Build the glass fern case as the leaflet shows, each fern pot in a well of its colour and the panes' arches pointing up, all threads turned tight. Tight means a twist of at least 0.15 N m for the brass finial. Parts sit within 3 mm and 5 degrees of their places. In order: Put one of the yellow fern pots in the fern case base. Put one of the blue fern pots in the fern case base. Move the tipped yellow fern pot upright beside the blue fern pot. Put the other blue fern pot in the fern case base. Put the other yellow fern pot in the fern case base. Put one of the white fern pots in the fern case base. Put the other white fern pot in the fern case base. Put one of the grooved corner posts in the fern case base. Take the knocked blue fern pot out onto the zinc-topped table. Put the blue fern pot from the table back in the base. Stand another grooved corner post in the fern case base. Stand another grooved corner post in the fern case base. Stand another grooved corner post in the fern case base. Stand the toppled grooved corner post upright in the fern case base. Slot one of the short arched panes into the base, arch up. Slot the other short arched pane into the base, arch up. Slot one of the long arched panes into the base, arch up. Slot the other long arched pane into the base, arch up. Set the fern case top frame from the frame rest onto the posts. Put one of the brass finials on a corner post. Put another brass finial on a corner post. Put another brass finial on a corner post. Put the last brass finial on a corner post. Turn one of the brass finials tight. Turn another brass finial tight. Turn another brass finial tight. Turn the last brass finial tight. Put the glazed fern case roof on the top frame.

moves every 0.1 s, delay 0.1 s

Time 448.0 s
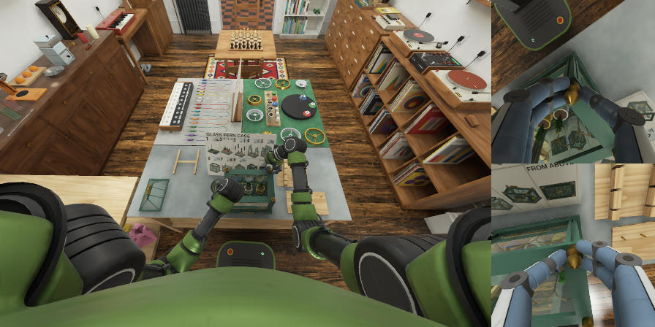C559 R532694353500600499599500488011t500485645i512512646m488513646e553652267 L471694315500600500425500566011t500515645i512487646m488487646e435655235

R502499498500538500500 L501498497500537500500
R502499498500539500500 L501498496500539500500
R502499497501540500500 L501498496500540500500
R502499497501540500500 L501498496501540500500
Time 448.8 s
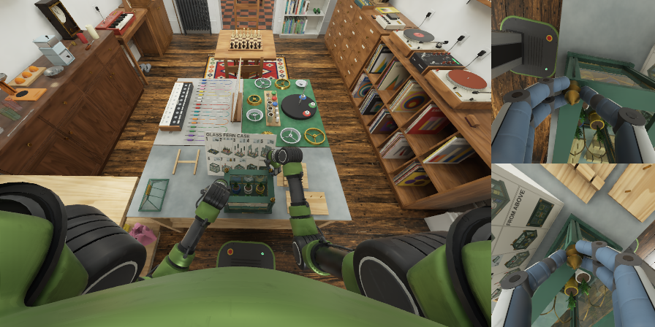C560 R531694353500600500557500418011t500485645i512512645m488513646e552655255 L471694314500600499498501600011t500516645i512487646m488489646e429652223

R501499497
L499498497500502500500
hold
hold
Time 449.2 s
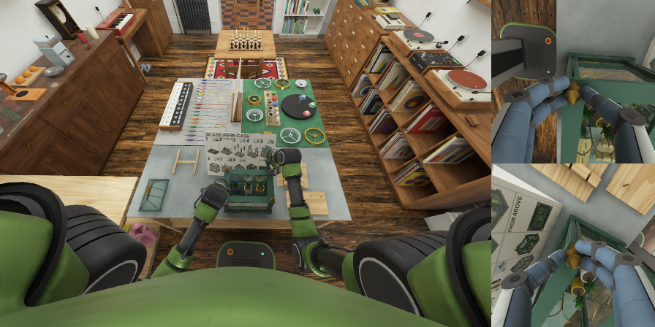C560 R531694353500600500552500415011t500484645i512511645m488513646e552655254 L471694314500600500504500600011t500516645i512487646m488489645e429651221

Rt500519491i500489495m500486494 L499498496
R500498498t500508497i500496498m500494498
Rt500499500i500501500m500501500
R500497499t500498500i500502500m500502500
Rt500497500i500503500m500503500
R499497499500497500500t500497500i500504500m500503500
R499498499500481500500t500496500i500506500m500506500
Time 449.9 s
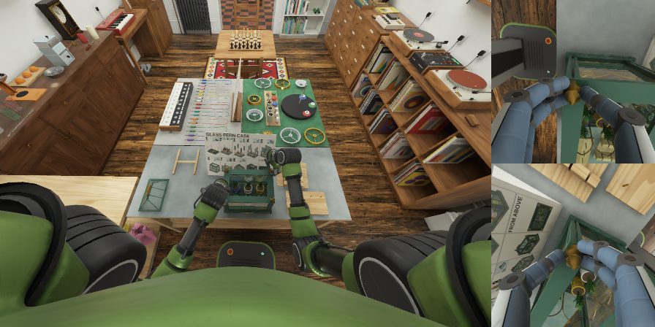C560 R531694354500600500552500414017t500481645i512514646m488516647e551655254 L471694315500600500504500600011t500516645i512487646m488489645e429651221

R499498498500462500500t500497500i500507501m500506500
R499499498500447500500i500505501m500503500
R499498499500444500500i500502501
R499498499500459501500
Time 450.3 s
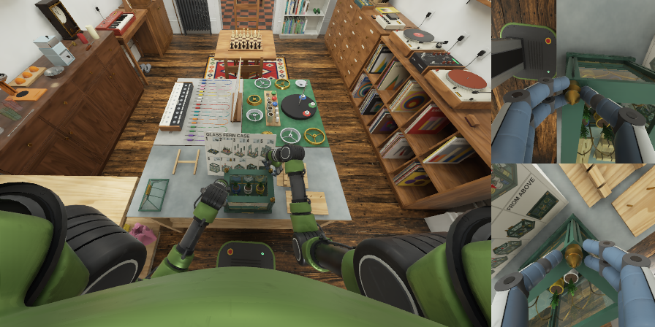C559 R531694354500600499582499443026t500478645i512521647m488521647e552654258 L471694315500600500504500600011t500516645i512487646m488489645e429651221

hold
R500499498500492501500
R500499498500498500500
R500499498
